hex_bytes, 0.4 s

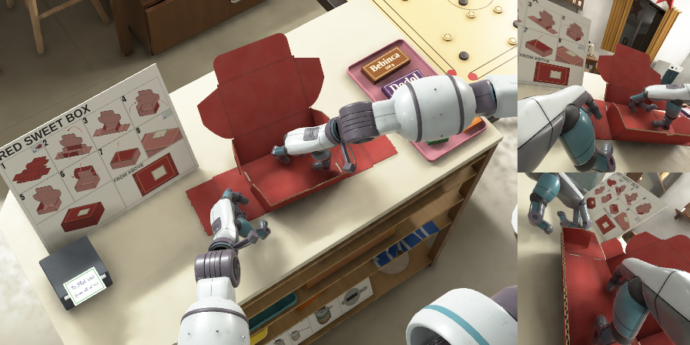R 122 1618 982, 0 100 10, -98 -2 22, 36, tips 23 20 139, 23 98 141, 8 54 93. L 4 1597 830, 61 65 46, 59 2 -81, 34, tips 23 -20 139, 23 -96 141, 9 -54 93. Base. Camera 1627, 1 86 51, 100 -1 0

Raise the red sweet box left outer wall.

800800800800800800AAD8008008008027E17FA8008008007C772473D64C6C3AD8B74800800800800800800800800800800800800
